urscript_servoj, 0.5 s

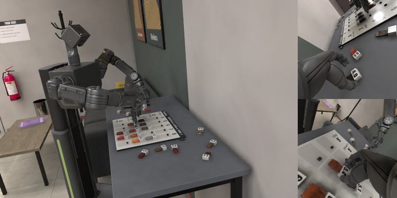R joints 88 24 -108 105 113 -46 -54, 368 37 32, 0 0 -100, -50 87 0, 23, tips 12 20 104, 19 56 105, 4 55 105, -8 36 47, -18 35 43. L joints 58 114 -93 128 106 -23 -38, 300 397 31, 0 0 -100, -83 56 0, 52, tips 13 -7 104, 19 -72 105, 5 -71 105, -8 -34 55, -18 -33 50. Torso joints 736. Base. Camera 930 -1168 602, -34 89 -31, 94 32 -11
servoj([1.5297, 0.4245, -1.8898, 1.8367, 1.9773, -0.7942, -0.9444]) # right
rq_move(184) # right
set_thumb([0.012, 0.020, 0.104]) # right
set_index([0.019, 0.056, 0.105]) # right
set_middle([0.004, 0.055, 0.105]) # right
set_ring([-0.008, 0.036, 0.047]) # right
set_little([-0.018, 0.035, 0.043]) # right
servoj([1.0056, 1.9864, -1.6207, 2.2304, 1.8487, -0.3987, -0.6705]) # left
rq_move(90) # left
set_thumb([0.013, -0.007, 0.104]) # left
set_index([0.019, -0.072, 0.105]) # left
set_middle([0.005, -0.071, 0.105]) # left
set_ring([-0.008, -0.034, 0.055]) # left
set_little([-0.018, -0.033, 0.050]) # left
set_torso([0.736])
set_base([0.000, 0.000, 0.0000])

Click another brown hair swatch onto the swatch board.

servoj([1.5259, 0.4286, -1.8875, 1.8335, 1.9821, -0.8036, -0.9596]) # right
rq_move(231) # right
set_thumb([0.013, 0.042, 0.097]) # right
set_index([0.018, 0.045, 0.102]) # right
set_middle([0.004, 0.044, 0.100]) # right
set_little([-0.018, 0.034, 0.044]) # right
servoj([0.9985, 1.9853, -1.6150, 2.2372, 1.8337, -0.3951, -0.6527]) # left
set_middle([0.005, -0.072, 0.105]) # left
set_ring([-0.008, -0.034, 0.056]) # left
set_little([-0.017, -0.033, 0.049]) # left
